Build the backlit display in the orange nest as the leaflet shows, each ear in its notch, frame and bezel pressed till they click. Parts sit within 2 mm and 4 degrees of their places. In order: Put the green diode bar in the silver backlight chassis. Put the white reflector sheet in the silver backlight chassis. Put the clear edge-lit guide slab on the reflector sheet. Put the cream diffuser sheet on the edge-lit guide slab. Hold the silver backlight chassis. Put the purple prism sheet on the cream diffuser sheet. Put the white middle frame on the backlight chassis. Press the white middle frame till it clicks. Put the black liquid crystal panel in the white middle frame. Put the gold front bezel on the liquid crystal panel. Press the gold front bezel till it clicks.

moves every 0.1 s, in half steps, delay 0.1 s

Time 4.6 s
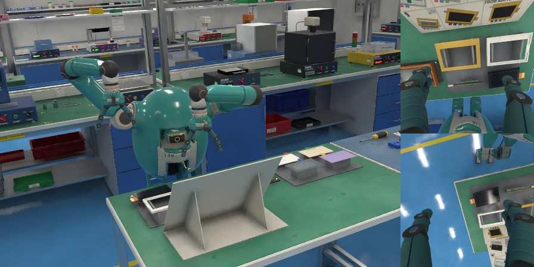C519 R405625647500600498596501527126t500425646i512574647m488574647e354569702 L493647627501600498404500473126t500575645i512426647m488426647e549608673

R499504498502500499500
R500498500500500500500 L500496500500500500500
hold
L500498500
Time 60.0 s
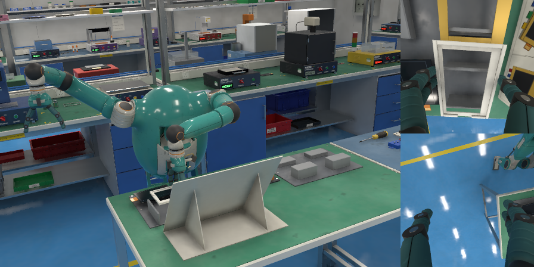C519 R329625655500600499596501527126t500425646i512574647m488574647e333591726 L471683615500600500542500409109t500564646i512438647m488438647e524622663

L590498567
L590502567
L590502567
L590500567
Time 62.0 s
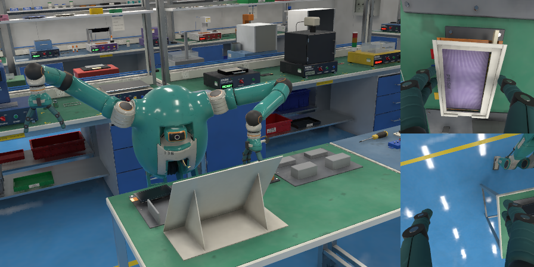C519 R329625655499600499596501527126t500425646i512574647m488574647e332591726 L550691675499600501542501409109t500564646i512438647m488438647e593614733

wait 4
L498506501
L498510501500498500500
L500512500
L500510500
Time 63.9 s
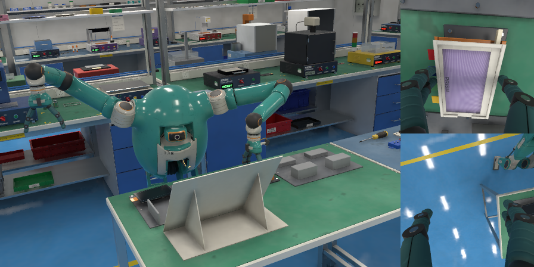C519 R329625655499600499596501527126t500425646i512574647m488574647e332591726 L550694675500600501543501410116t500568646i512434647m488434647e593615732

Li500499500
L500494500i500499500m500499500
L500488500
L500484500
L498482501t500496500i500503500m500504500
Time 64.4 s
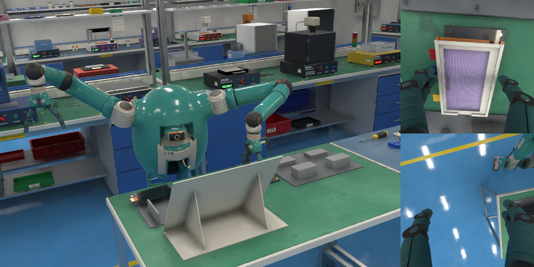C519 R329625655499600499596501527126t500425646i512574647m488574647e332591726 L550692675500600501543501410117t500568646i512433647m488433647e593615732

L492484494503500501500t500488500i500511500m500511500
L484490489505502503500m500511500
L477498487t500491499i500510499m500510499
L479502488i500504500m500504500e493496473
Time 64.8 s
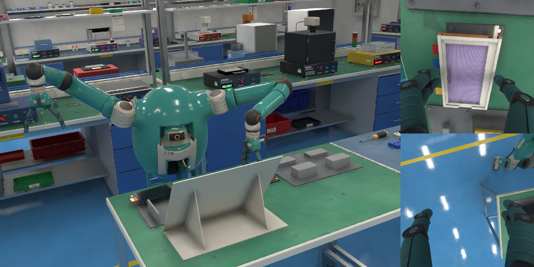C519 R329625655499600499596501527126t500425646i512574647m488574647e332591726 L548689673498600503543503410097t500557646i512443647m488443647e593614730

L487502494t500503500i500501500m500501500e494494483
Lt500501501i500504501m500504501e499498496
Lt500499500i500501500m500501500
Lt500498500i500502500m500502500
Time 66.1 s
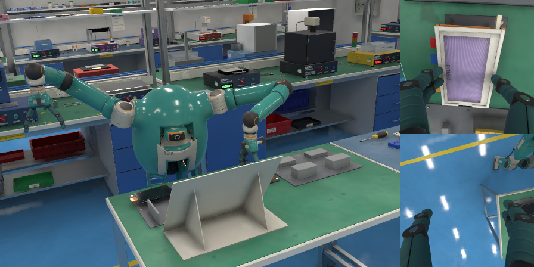C519 R329625655499600499596501527126t500425646i512574647m488574647e333592726 L546691672498600503543503410089t500554646i512448647m488448647e592615727

L500518500
L500524500t500501500
L501526502
L499528503t500502500
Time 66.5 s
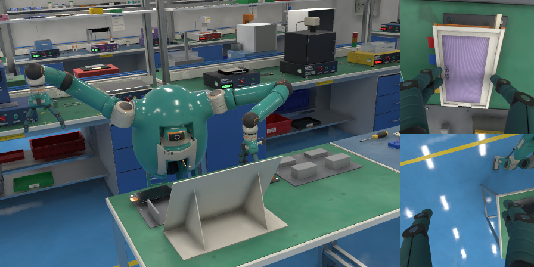C519 R329625655499600499596501527126t500425646i512574647m488574647e333591726 L546692672499600502542503409089t500553645i512446646m488446646e592615726

L499528503t500502500i500501500
hold
L499518503t500502500
L499508503
L499498503t500502501
L499490503t500502501
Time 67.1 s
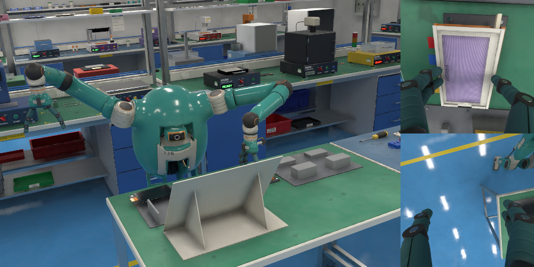C519 R329626655499600499596501527126t500425646i512574647m488574647e333592726 L546692672499600503542503409090t500554645i512447646m488447646e592615726

L500482500
L500480500
L500486500t500499500
hold
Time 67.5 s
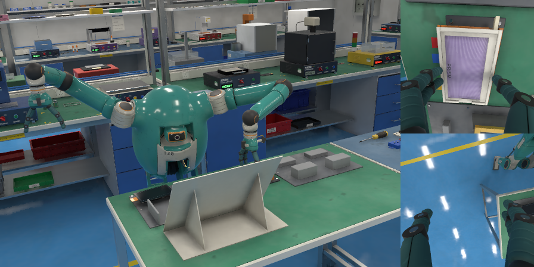C519 R329625655499600499596501527126t500425646i512574647m488574647e333592726 L546689672498600503543503410091t500556646i512447646m488447647e592614727

hold
hold
Lt500499500
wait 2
L491488497t500499500i500502500
L477476493t500495500i500505500m500503500
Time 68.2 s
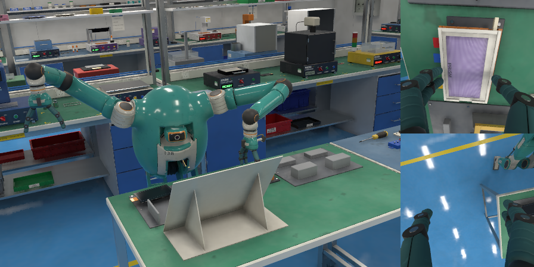C519 R329625655499600499596501527126t500425646i512574647m488574647e333592726 L545688672498600503543504410090t500554646i512447646m488447647e592614727

L448478482t500499500i500501500m500500499
L420486474t500496500i500504500m500503500
L401492468500498500500t500499500i500500501e464502403
L394498467i500503500m500503500e456502399
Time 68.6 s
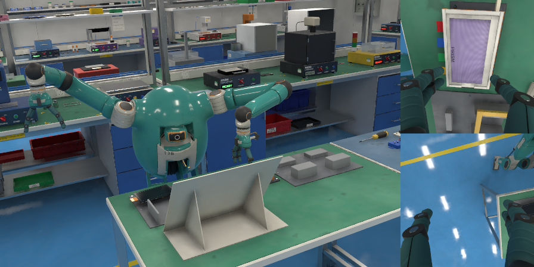C519 R329625655499600499596501527126t500425646i512574647m488574647e333592726 L535684669499600503542503410085t500552646i512450646m488449646e590614718

L392500466i500499500m500501500e445502398
L393502468498498501500
L392500466
L393502468
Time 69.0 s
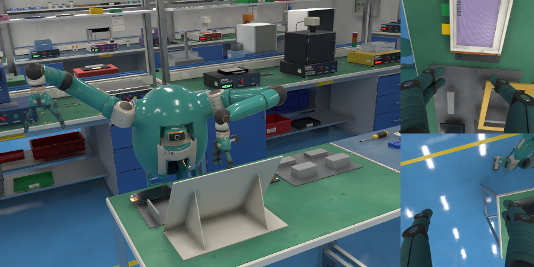C519 R329625655499600499596501527126t500425646i512574647m488574647e332591726 L512683661499600503544503410083t500551646i512451647m488451647e578614695

L392498466500498500500
L392500466e409498429
L393500468498498501500
L393500468
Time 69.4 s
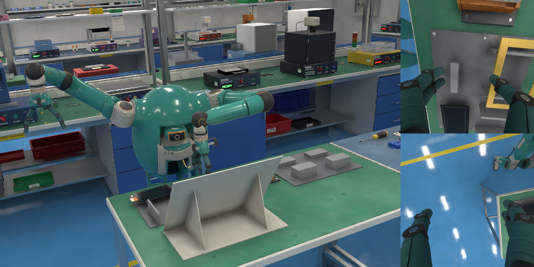C519 R329625655499600499596501527126t500425646i512574647m488574647e332591726 L489683654500600503545503411083t500551646i512450646m488451647e559616677

R500500500 L392500466498498501500
L394500466
L394500467
L394500467498498501500
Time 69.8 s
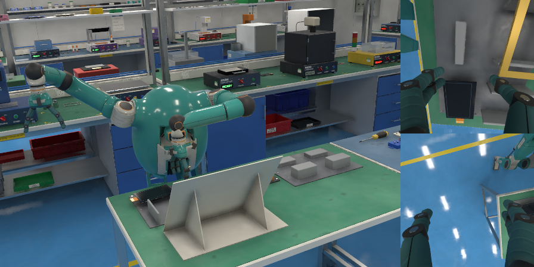C519 R329625655499600499596501527126t500425646i512574647m488574647e332591726 L463683646500600502546502411083t500551646i512450646m488451647e532617665

L399504468
L408510471
L432516478
L460520486
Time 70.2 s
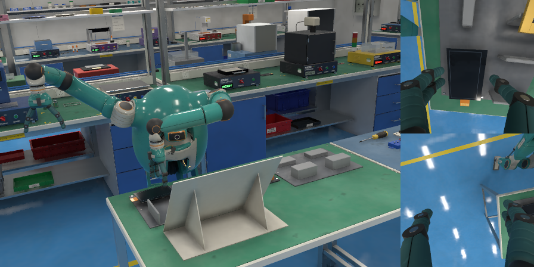C519 R329625655499600499596501527126t500425646i512574647m488574647e332591726 L443685639500600502547502412083t500551646i512450646m488451647e511620663

L483514493
hold
hold
hold
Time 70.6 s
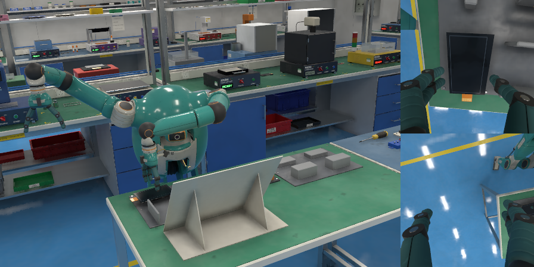C519 R329625655499600499596501527126t500425646i512574647m488574647e332591726 L439687638500600502547502412083t500551646i512450646m488451647e509621663

hold
L502514499
L504526501
L504534501500498500500
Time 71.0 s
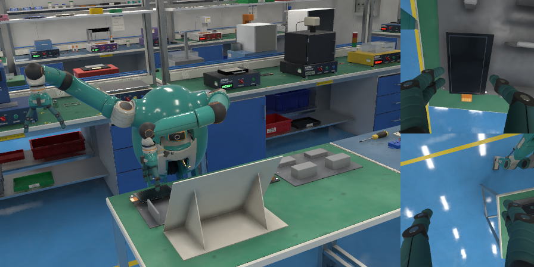C519 R329625655499600499596501527126t500425646i512574647m488574647e332591726 L439688638499600501547501412083t500551646i512450646m488451647e509622663

L502534499
L500528500
L500518500
L500508500
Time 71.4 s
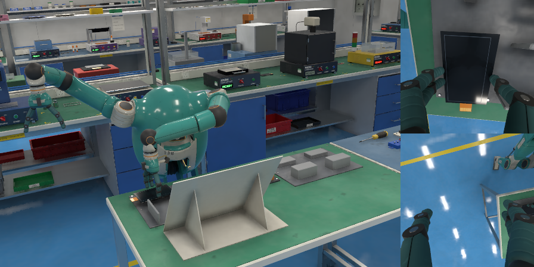C519 R329625655499600499596501527126t500425646i512574647m488574647e332591726 L440695638499600501548502412083t500551646i512450646m488451647e509626663

hold
Lt500496500i500505500m500504500
Lt500488500i500512500m500511500
Lt500497500i500503500m500503500
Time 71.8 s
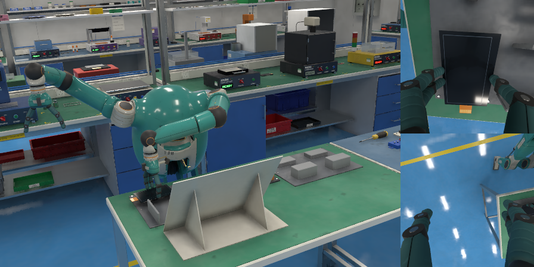C519 R329625655499600499596501527126t500425646i512574647m488574647e332591726 L440695638499600501548501412081t500550645i512452646m488452647e509626663

Lt500494500i500504500m500504500
Lt500493500i500505500m500506500
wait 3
L502488499
L505474503
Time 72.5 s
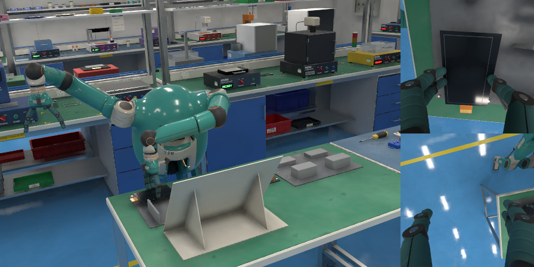C519 R329625655499600499596501527126t500425646i512574647m488574647e332591726 L440695638499600501548501412075t500546646i512454646m488454647e509626663

L526456508
L552450517
L577456523500502500500
L592468529
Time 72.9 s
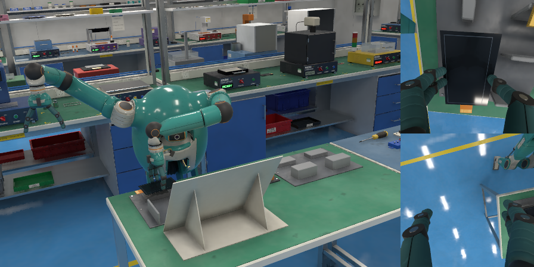C519 R329625655499600499596501527126t500425646i512574647m488574647e332591726 L450686641499600501547501412075t500546646i512454647m488454647e521619663

L601478532
L604484533
L604490535502502499500e602484534
L604494535e598484541
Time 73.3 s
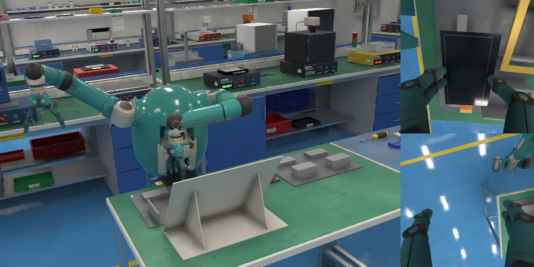C519 R329625655500600499596501527126t500425646i512574647m488574647e332591726 L472682649499600501547501412075t500546646i512454647m488454647e544616669

L604496533502502499500
L603498531500502500500
L604500533
L604500533502502499500
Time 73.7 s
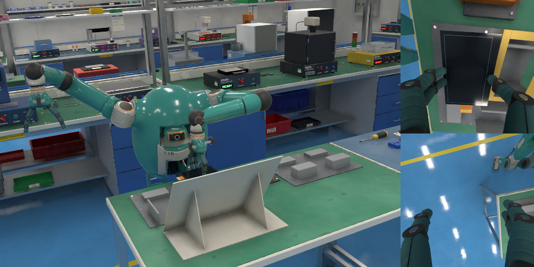C519 R329625655500600499596501527126t500425646i512574647m488574647e333592726 L494681656499600500545501411075t500546646i512454647m488454647e564614681

L604500533
L604500533501502497500
L604500533e568488591
L606500533500502500500
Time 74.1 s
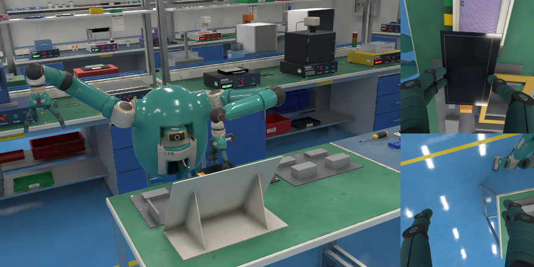C519 R329625655500600499596501527126t500425646i512574647m488574647e333591726 L516682663499600501544501410075t500546646i512454647m488454647e581614700

L604502533
L604506533
L595514532501502497500
L582522525
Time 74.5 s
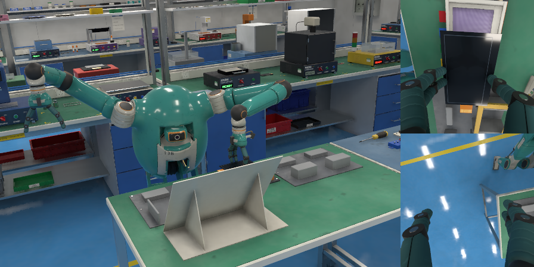C519 R329625655500600499596501527126t500425646i512574647m488574647e333591726 L536683670499600501543501410075t500546646i512454647m488454647e589613717

L552526517
L525526506
L507516502
hold
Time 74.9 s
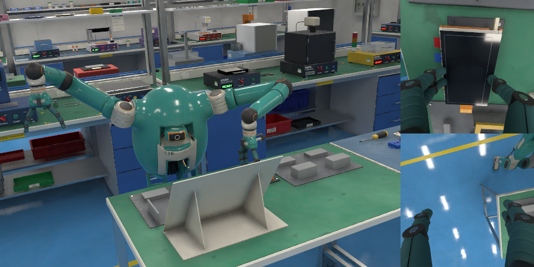C519 R329625655499600499596501527126t500425646i512574647m488574647e333591726 L545688673499600501543502410075t500546646i512454647m488454647e592614728

L500500500
hold
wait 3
L498504501
L497510499
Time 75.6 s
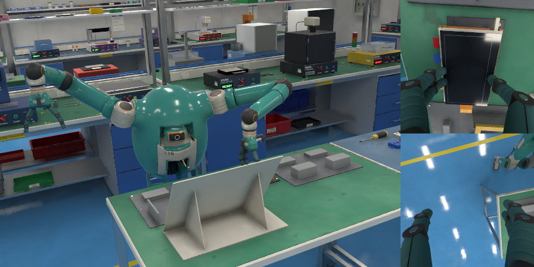C519 R329625655499600499596501527126t500425646i512574647m488574647e333591726 L545689673500600501543501410075t500546646i512454647m488454647e592614728

L498512501
L500510500
L500506500
L500504500
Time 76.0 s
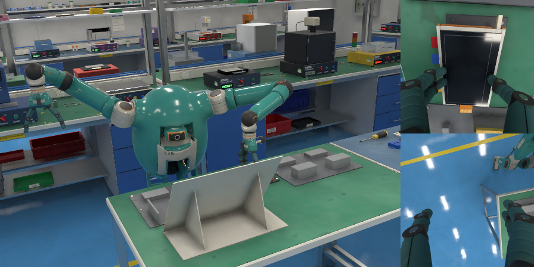C519 R329625655499600499596501527126t500425646i512574647m488574647e333591726 L545691673500600501543501410075t500546646i512454647m488454647e593615727

L501502502
L501502504
hold
Li500505500m500505500
